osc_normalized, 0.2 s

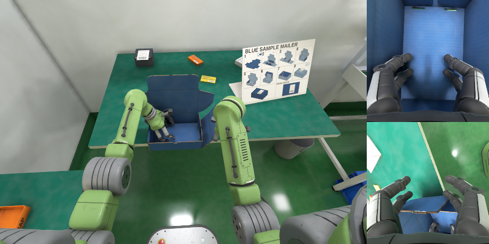R 517 -201 104, 36 -17 -92, -84 36 -39, 69, tips 19 -43 147, 18 43 146, -18 42 147, -18 -43 146. L 575 38 27, 1 -46 -89, -100 0 0, 64, tips 18 40 147, 18 -41 147, -18 -41 147, -18 43 146. Base. Camera 105 -5 722, 60 -3 -80, -5 -100 0

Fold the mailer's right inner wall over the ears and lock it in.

[-0.074, 0.115, 0.011, -0.024, -0.080, 0.098, -0.11, 0.000, 0.000, 0.000, 0.000, 0.000, 0.000, 0.000, 0.000, 0.000, 0.000, 0.000, 0.000, 0.000, 0.000, 0.000, 0.000, 0.000, 0.000, -0.02, 0.000, 0.000, 0.000, 0.000, 0.000, 0.000, 0.000, 0.000, 0.000, 0.000, -0.006, 0.001, 0.000, 0.000, 0.000]
